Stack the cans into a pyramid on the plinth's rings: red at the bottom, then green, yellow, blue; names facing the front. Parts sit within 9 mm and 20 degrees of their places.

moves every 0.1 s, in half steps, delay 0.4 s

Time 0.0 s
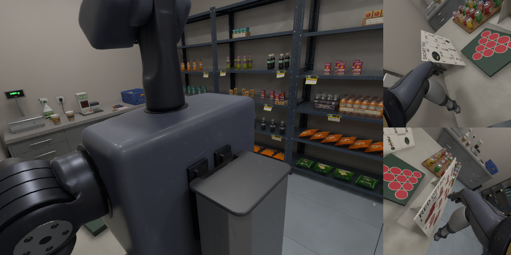C519 R448601477500600500431500572096t515488623i521606624m504606625r487607622l472604602e546556462 L363606385500600500569500428096t515512623i521394624m504394625r487393622l472396602e407614319

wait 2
Ri501500500r500489501l500498501
Ri502500500m501500500r500458494l502476507
Rm502500500r502436467l506446496
Rm502500500r503448447l507438468
Ri501500500r502476456l504462454
Rl502488462
Rl500500484
Rt500501500i500499500m500499500r500501495l501500494
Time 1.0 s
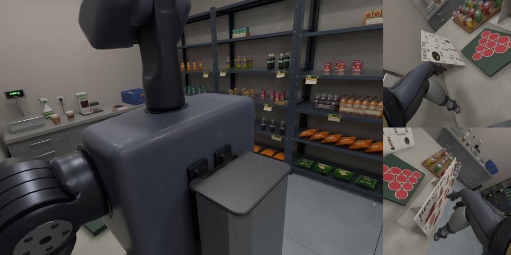C519 R448601477500600500431500572096t515488623i523605624m505606625r488551604l476564606e546556462 L363606385500600500569500428096t515512623i521394624m504394625r487393622l472396602e407614319

R504498501t500509501i500488501m500491500 L500496500
R513496502500498500500t500511501i500485501m500488500 L500492500503500504500e490498490
R536490505500494500500t500515501i500487500m500488500 L500476502508500509500e482494479
R563482508500492500500t500512500i500496500m500488500 L500460502515500513500e484494481
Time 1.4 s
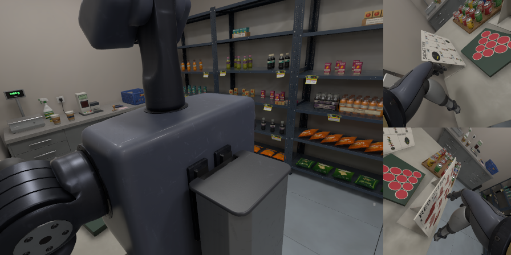C519 R448601477500600500431500572096t515488623i524605624m506606625r490540570l478538561e546556462 L363606385500600500569500428096t515512623i521394624m504394625r487393622l472396602e407614319

R588476512500490500500t500506500i500495500m500495500 L501444504520500519500e492496489
R600474513500486500500t500505500i500496500m500495500 L501438506522500520500
R605472514500486500500t500505500i500498500m500499500 L502434508523500522500
R603472515500486500500t500514499i500496500m500494499r500500498l500501499 L500434508523500522500
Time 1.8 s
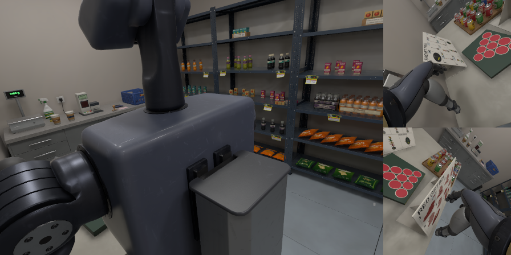C519 R453599479500600500429500570075t515502624i524590625m506594625r490540566l479539559e554553460 L363602386496600504569506428096t515512623i521394624m504394625r487393622l472396602e404613316

R601472517500486500500t500504500i500497500m500498500r500500499l500501500 L497436507525500522500
R601472515500486500500t500497500i500499500m500498500r500499500l500500501 L497436507525500522500
R596472514498488498500r500500501 L499440506523500522500
R590474513498488498500 L499444506520500521500
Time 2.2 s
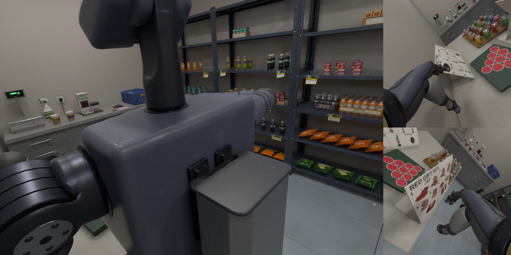C519 R477593482500600500421500562060t515511624i524586625m506587625r490540566l479539559e575544449 L363587388478595522566531431096t515512623i521394624m504394625r487393622l472396602e403613316

R567482511500490500500 L499458504515500515500
R538490507500494500500 L499476504510500508500
R517496503 L496492503505500503500
hold
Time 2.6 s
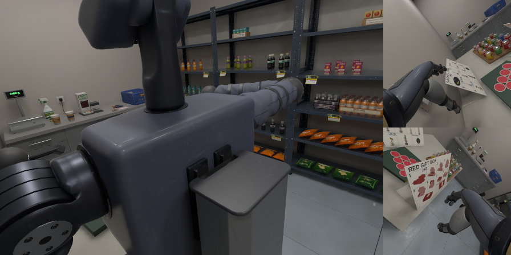C519 R498587485500600500416500554061t515509624i524585625m506585625r490540566l479539560e588535435 L362573390464585537559552439096t515512623i521394624m504394625r487393622l472396602e403613317

L498500500
hold
R500500500
B500500498
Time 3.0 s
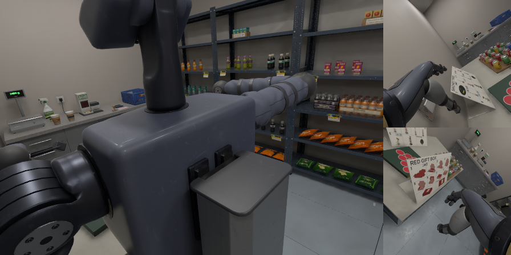C519 R503586486500600500414500552061t515509624i524585625m506585625r490540566l479539560e591533431 L361570391460582541557557441096t515512623i521394624m504394625r487393622l472396602e404613317

B500500493
B500500486
B500500478
R504500499 B500500470
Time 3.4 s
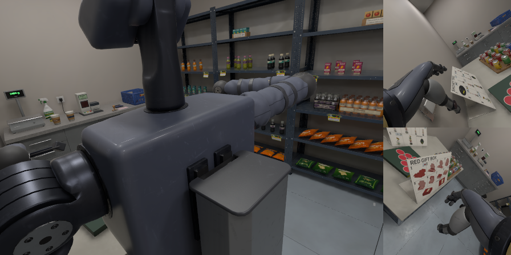C519 R503586486500600500415500552061t515509624i524585625m506585625r490540566l479539560e591533431 L361570391460582541557557441096t515512623i521394624m504394625r487393622l472396602e403613317

B500500464
L502500502 B500500458
B500500452
R500500500 B500500446
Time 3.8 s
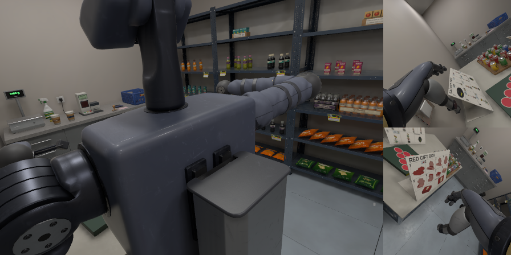C519 R513586485500600500418500557061t515509624i524585625m506585625r490540566l479539560e597533425 L365570399463582544553557438096t515512623i521394624m504394625r487393622l472396602e403613323

R502500500 B500500441
L502498500 B500500436
B500500431
L502500500 B500500427
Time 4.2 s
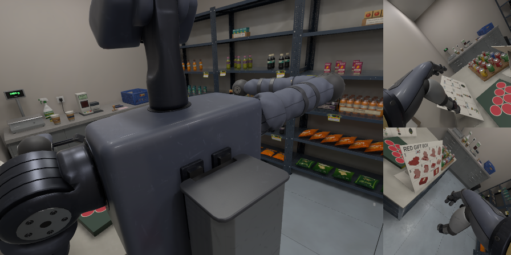C519 R531586482500600500425500567061t515509624i524585625m506585625r490540566l479539560e609533409 L374570414468582548545557432096t515512623i521394624m504394625r487393622l472396602e402613336

B500500424
B500500421
B500500419
B500500417
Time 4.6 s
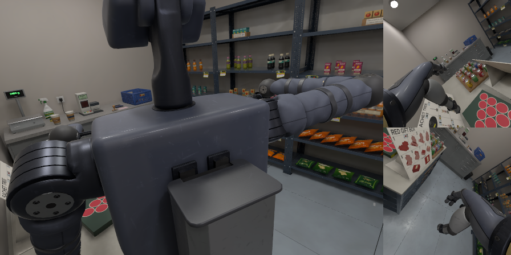C519 R564586470500600500442500582061t515509624i524585625m506585625r490540566l479539560e622533384 L396570439480582554529557423096t515512623i521394624m504394625r487393622l472396602e405613355

B500500415
B500500415
B500500415
R500500498 L500498500 B500500416
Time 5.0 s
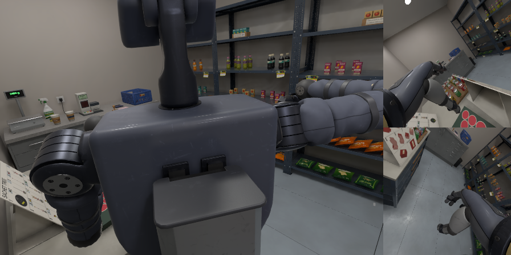C519 R595586449500600500464500593061t515509624i524585625m506585625r490540566l479539560e631533352 L424570460494582557509557419096t515512623i521394624m504394625r487393622l472396602e413613376

B500500417
B500500420
B500500422
B500500425
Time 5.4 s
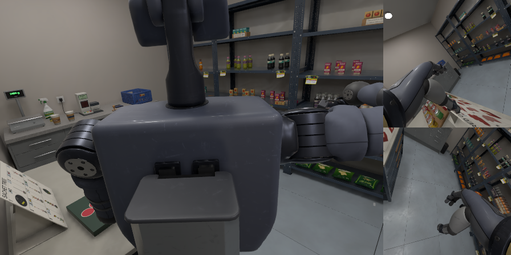C519 R619586424500600500485500599061t515509624i524585625m506585625r490540566l479539560e632532317 L455570473506582557491557418096t515512623i521394624m504394625r487393622l472396602e427613395

B500500429
L498500498 B500500434
B500500438
R498498502 B500500443
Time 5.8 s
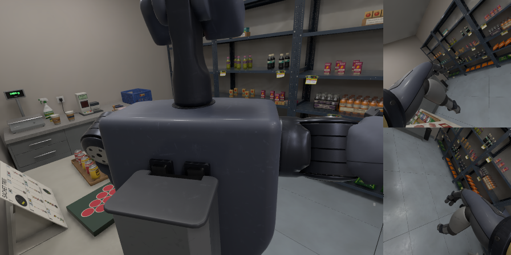C519 R639586388500600500512500599061t515509624i524585625m506585625r490540566l479539560e624532285 L494570478521582553470557424096t515512623i521394624m504394625r487393622l472396602e444613410

B500500449
B500500456
L498500502 B500500462
B500500468
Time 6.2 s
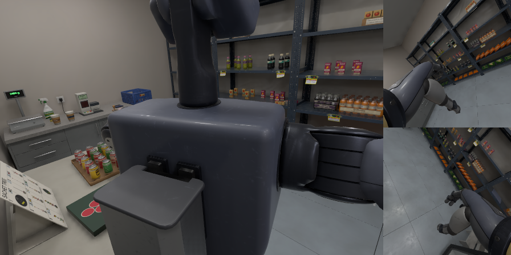C519 R647586359500600500531500595061t515509624i524585625m506585625r490540566l479539560e613532262 L521570476531582548456557431096t515512623i521394624m504394625r487393622l472396602e459613418

R498500502 B500500475
L498500500 B500500482
R499500504 L496500501 B500500489
hold
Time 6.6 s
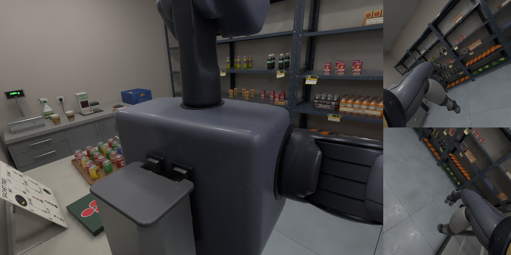C519 R649586341500600500542500591061t515509624i524585625m506585625r490540566l479539560e604533248 L538570472536582544448557437096t515512623i521394624m504394625r487393622l472396602e469613422

hold
B500500500
B502500500
B507500500
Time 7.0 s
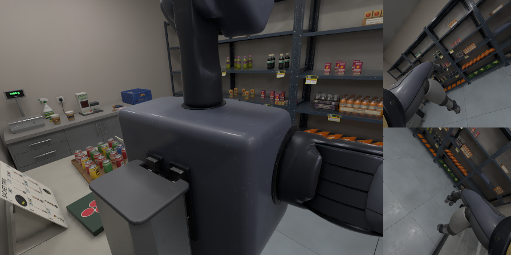C519 R649586336500600500545500589061t515509624i524585625m506585625r490540566l479539560e601533244 L543570470538582543446557439096t515512623i521394624m504394625r487393622l472396602e473613423

B515500501
B523500501
B531500501
B537500501
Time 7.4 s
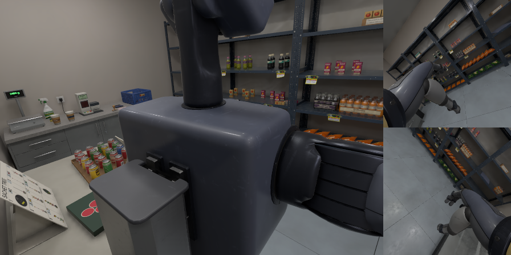C519 R649585337500600500545500589061t515509624i524585625m506585625r490540566l479539560e602533245 L543569471538582543446557439096t515512623i521394624m504394625r487393622l472396602e473613423

B544500501
B549500501
B555500502
B559500502
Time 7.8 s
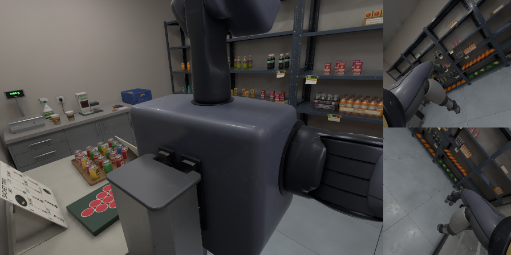C519 R656586345500600500545500589061t515509624i524585625m506585625r490540566l479539560e610533255 L550569479538582543446557439096t515512623i521394624m504394625r487393622l472396602e481613433

B564500502
B567500502
B569500502
B571500502
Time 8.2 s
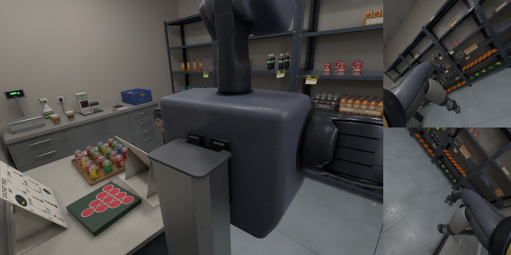C519 R671585362500600500545500589061t515509624i524585625m506585625r490540566l479539560e626533273 L564569495538582543446557438096t515512623i521394624m504394625r487393622l472396602e496613450

B572500502
B572500502
B571500502
B569500502
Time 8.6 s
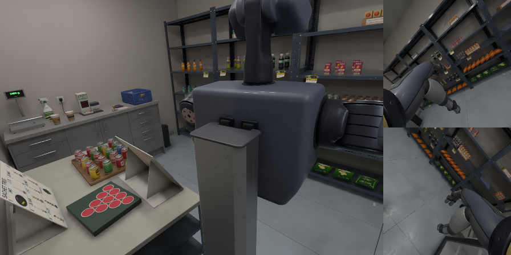C519 R693586388500600500544500590061t515509624i524585625m506585625r490540566l479539560e646533296 L585570521538582543446557438096t515512623i521394624m504394625r487393622l472396602e516613472

B567500502
B564500502
B560500502
B555500502
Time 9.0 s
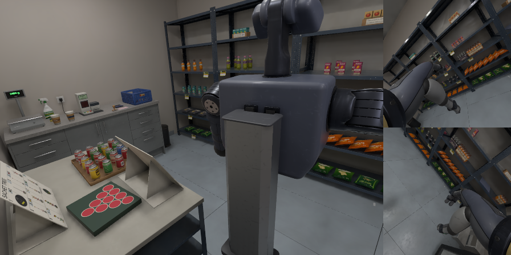C519 R713586412500600500544500590061t515509624i524585625m506585625r490540566l479539560e667533320 L605570545537582543447557438096t515512623i521394624m504394625r487393622l472396602e535613496

B550500502
B544500502
B538500501
B531500501
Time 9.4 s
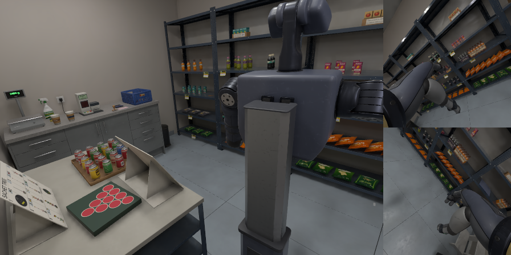C519 R729586431500600500543500590061t515509624i524585625m506585625r490540566l479539560e684533340 L620570563537582543447557437096t515512623i521394624m504394625r487393622l472396602e552613515

B524500500
B516500500
B508500500
hold
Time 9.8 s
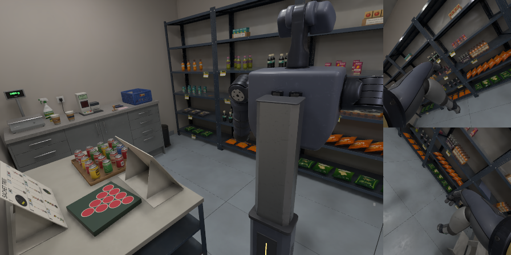C519 R741586446500600500543500590061t515509624i524585625m506585625r490540566l479539560e695533354 L631570577537582544447557437096t515512623i521394624m504394625r487393622l472396602e563613528

hold
hold
hold
hold
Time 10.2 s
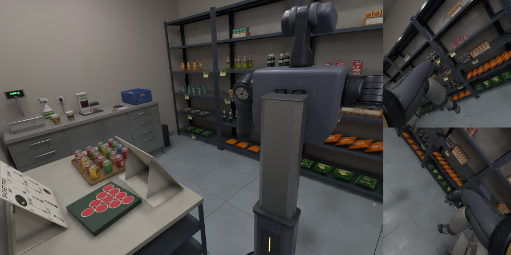C519 R744586451500600500543500590061t515509624i524585625m506585625r490540566l479539560e699533357 L635570582537582544447557437096t515512623i521394624m504394625r487393622l472396602e565613532

hold
B501500502
B504500506
B507500511
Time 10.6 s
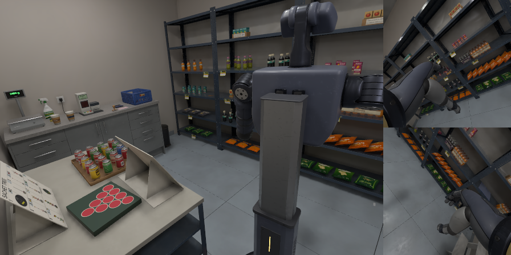C519 R744586450500600500543500590061t515509624i524585625m506585625r490540566l479539560e698533357 L634569581537582544447557437096t515512623i521394624m504394625r487393622l472396602e565613531

B510500516
B513500520
L501502504 B516500524
B519500528
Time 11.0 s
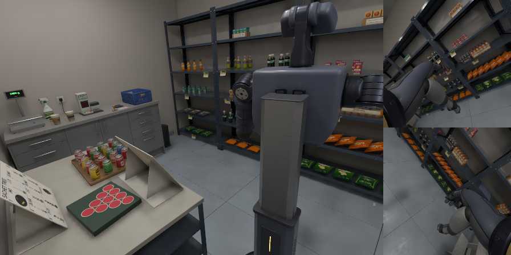C519 R744585452500600500542500591061t515509624i524585625m506585625r490540566l479539560e701533360 L633569582537582544448557437096t515512623i521394624m504394625r487393622l472396602e565613532

R498500502 L498500500 B522501533
B524501537
B526501540
B529501542
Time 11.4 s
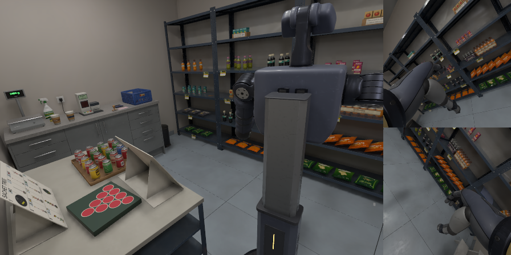C519 R747586466500600500536500593061t515509624i524585625m506585625r490540566l479539560e710533373 L628570589534582546452557434096t515512623i521394624m504394625r487393622l472396602e563613536

L498500502 B532501547
R500500502 B535502551
B537502555
B539502557
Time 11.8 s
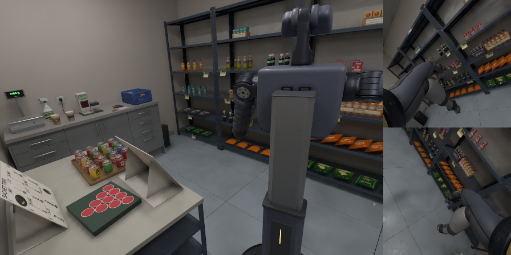C519 R750586493500600500525500597061t515509624i524585625m506585625r490540566l479539560e724533397 L618570601528582550460557429096t515512623i521394624m504394625r487393622l472396602e559613541

B541502560
R498498500 B543503564
B545503567
R496498503 L496502501 B547503568
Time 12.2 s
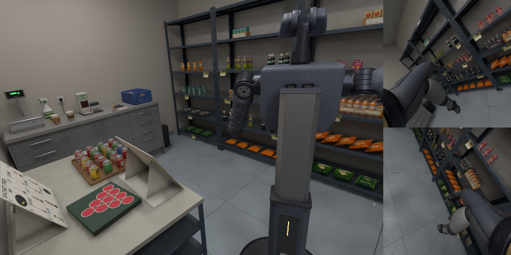C519 R749586535500600500508500600061t515509624i524585625m506585625r490540566l479539560e739533432 L599569618519582554473557423096t515512623i521394624m504394625r487393622l472396602e552613547

B549503571
B551504575
B552504577
L496500501 B553504577
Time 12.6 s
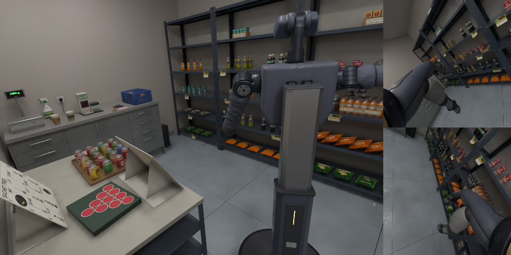C519 R740586575500600500490500600061t515509624i524585625m506585625r490540566l479539560e749533478 L578569630509582557487557419096t515512623i521394624m504394625r487393622l472396602e543613553

B554504578
B555505581
B556505583
R496500501 B558505583
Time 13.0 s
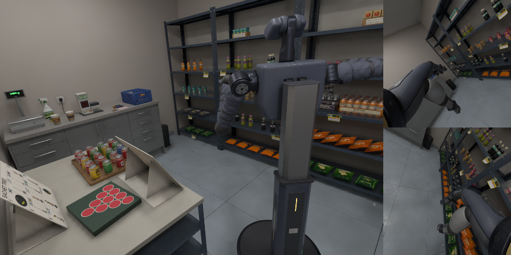C519 R714586630500600500465500594061t515509624i524585625m506585625r490540566l479539560e749533533 L543570642494582557508557418096t515512623i521394624m504394625r487393622l472396602e531613558

B558505583
B558505585
B559505586
B559505586
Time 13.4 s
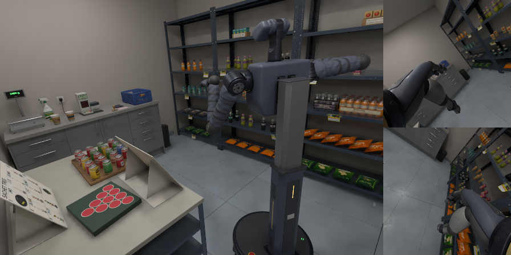C519 R676586676500600500443500582061t515509624i524585625m506585625r490540566l479539560e735533590 L508569644480582554528557423096t515512623i521394624m504394625r487393622l472396602e517613560

B559506587
B559506586
B559506584
B558505583
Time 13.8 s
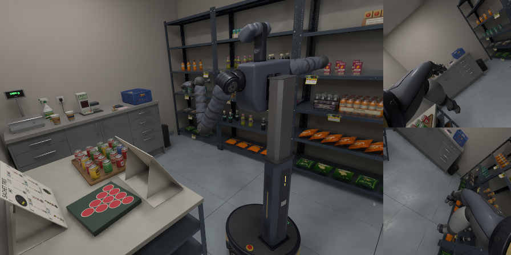C519 R626586712500600500423500564061t515509624i524585625m506585625r490540566l479539560e705533645 L472569638467582547548557433096t515512623i521394624m504394625r487393622l472396602e503613559

B557505583
B557505583
B556506582
B555505580
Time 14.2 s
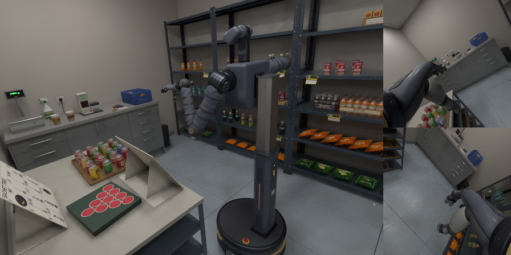C519 R575586732500600500410500544061t515509624i524585625m506585625r490540566l479539560e661533689 L442570624457582538562557446096t515512623i521394624m504394625r487393622l472396602e489613553

B554505576
B553505574
B552505573
B550504569
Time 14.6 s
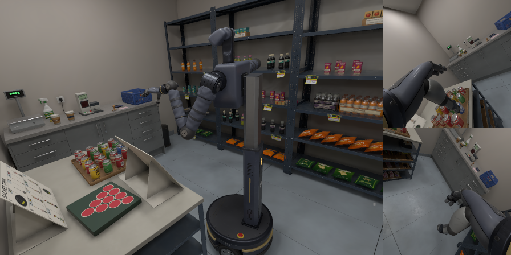C519 R507586739500600500401500516061t515509624i524585625m506585625r490540566l479539560e609533720 L411570597448582524575557466096t515512623i521394624m504394625r487393622l472396602e478613544

B549504566
B547504564
R504498497 B545503561
B543503557
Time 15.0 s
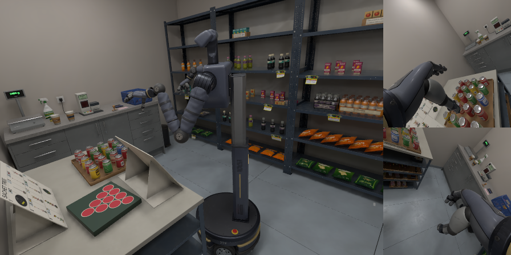C519 R458586731500600500400500495061t515509624i524585625m506585625r490540566l479539560e555533736 L394570573444582512580557483096t515512623i521394624m504394625r487393622l472396602e470613534

R504498499 B541503555
B538502552
L502500500 B536502547
B534502545
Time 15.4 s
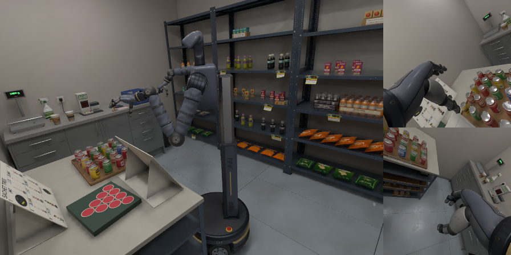C519 R407586711500600500404500472061t515509624i524585625m506585625r490540566l479539560e507533739 L381570542443582499582557502096t515512623i521394624m504394625r487393622l472396602e465613523

B532501542
B530501537
B527501534
R502498502 B524501531
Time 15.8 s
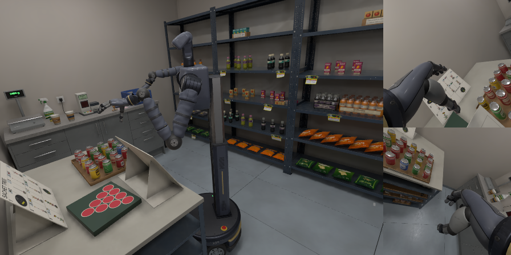C519 R374586690500600500410500456061t515509624i524585625m506585625r490540566l479539560e467533734 L378570519444582489580557516096t515512623i521394624m504394625r487393622l472396602e462613514

L502498502 B521500527
L502498502 B519500524
B516500521
R502500502 B513500518
